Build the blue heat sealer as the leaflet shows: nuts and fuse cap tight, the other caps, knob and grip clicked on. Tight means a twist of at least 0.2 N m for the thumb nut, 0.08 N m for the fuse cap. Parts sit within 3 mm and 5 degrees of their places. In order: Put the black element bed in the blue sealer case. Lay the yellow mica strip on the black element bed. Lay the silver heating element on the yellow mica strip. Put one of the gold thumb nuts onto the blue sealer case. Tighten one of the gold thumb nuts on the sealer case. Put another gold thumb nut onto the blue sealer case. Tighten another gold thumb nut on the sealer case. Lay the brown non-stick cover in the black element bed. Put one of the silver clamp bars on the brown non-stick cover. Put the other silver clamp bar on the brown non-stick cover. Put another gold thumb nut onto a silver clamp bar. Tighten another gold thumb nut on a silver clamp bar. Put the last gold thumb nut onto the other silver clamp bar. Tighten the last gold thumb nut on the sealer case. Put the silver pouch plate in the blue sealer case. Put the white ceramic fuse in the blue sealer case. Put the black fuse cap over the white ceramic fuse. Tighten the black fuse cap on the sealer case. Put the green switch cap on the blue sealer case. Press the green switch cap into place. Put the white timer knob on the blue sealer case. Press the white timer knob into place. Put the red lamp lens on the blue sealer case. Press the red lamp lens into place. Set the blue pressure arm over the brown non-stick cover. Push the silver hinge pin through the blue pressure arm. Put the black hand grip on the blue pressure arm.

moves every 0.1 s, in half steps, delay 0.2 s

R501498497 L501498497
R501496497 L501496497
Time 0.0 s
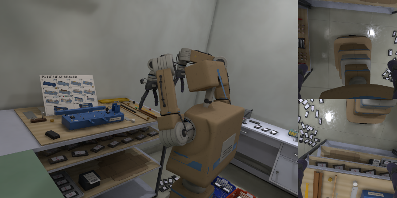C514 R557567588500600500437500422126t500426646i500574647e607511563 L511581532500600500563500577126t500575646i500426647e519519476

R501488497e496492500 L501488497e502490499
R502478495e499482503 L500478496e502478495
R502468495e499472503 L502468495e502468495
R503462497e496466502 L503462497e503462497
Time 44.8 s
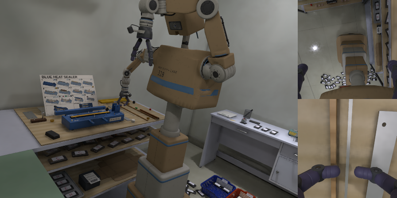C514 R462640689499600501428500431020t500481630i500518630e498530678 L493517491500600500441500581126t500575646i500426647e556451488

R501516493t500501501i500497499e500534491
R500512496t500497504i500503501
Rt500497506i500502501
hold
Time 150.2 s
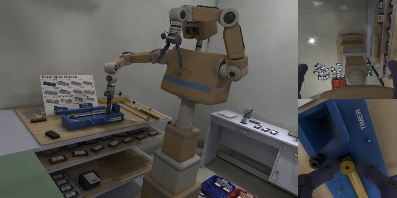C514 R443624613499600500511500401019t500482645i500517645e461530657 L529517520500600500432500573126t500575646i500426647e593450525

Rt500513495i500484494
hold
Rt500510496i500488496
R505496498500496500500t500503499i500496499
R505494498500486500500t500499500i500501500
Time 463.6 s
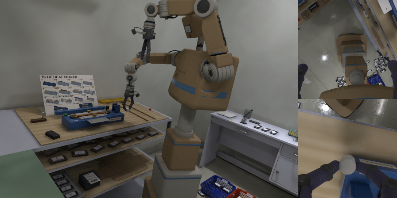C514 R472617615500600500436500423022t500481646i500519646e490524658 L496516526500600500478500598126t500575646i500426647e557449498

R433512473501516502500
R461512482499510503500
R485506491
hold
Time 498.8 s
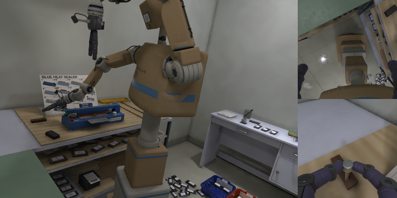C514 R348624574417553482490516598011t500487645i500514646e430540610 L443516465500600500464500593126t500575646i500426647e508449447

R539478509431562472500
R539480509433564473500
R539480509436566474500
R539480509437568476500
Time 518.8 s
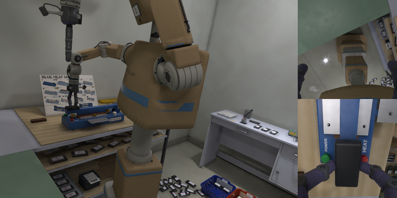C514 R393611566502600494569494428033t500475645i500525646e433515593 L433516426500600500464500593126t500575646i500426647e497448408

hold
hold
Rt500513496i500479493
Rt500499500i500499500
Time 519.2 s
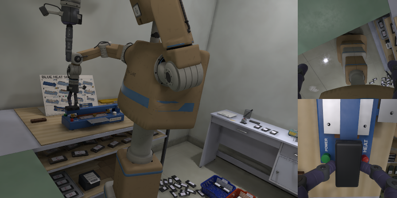C514 R393611566501600494569495428033t500476645i500525646e433516593 L433516426500600500464500593126t500575646i500426647e497448408

Rt500497500i500501500
Rt500496500i500503500
Rt500494501i500506500
Rt500493501i500506500
Rt500495501
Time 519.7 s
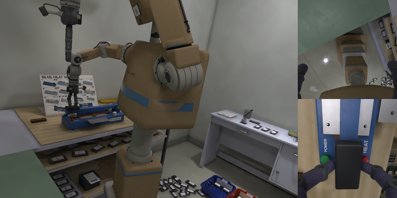C514 R393612566502600494569494428040t500472645i500529647e433516592 L433516427500600500464500593126t500575646i500426647e497448408

Ri500502500
R502484499
R502462499
R514444487503500501500
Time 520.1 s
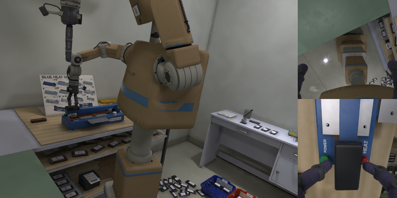C514 R393612566502600494569494428050t500466646i500533646e433516593 L433516426500600500464500593126t500575646i500426647e497448408

R534434463507500501500
R545438454510500502500
R540450458509500500500
R528468470506500499500
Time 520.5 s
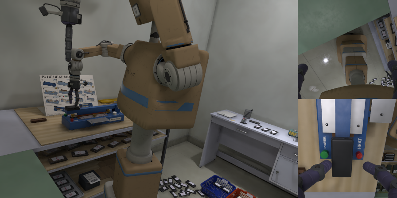C514 R397601561500600497569497427050t500466646i500533646e436513594 L433516427500600500464500593126t500575646i500426647e497448408

R513484485
hold
hold
hold
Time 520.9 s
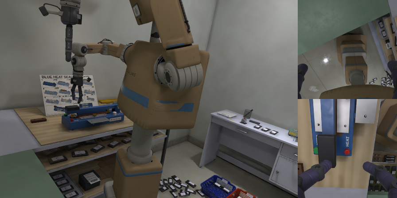C514 R401595557500600500569501427050t500466646i500533646e435512594 L433516426500600500464500593126t500575646i500426647e497448408

hold
hold
hold
R504498498
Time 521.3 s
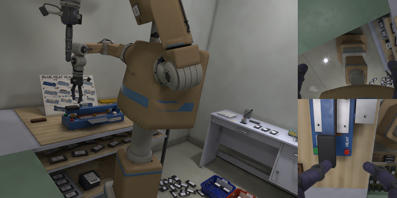C514 R401595557500600500569500427050t500466646i500533646e435512594 L433516427500600500464500593126t500575646i500426647e497448408

hold
hold
R504496498
hold
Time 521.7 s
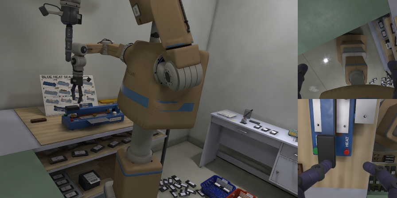C514 R401595557500600500569500427050t500466646i500533646e434512594 L433516427500600500464500593126t500575646i500426647e497448408

hold
hold
hold
hold
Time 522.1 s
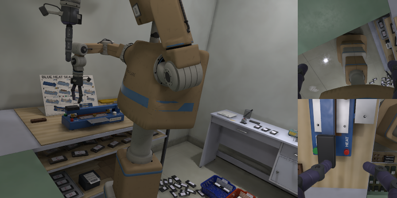C514 R401595556500600500569500427050t500466646i500533646e435512594 L433516427500600500464500593126t500575646i500426647e497448408

done
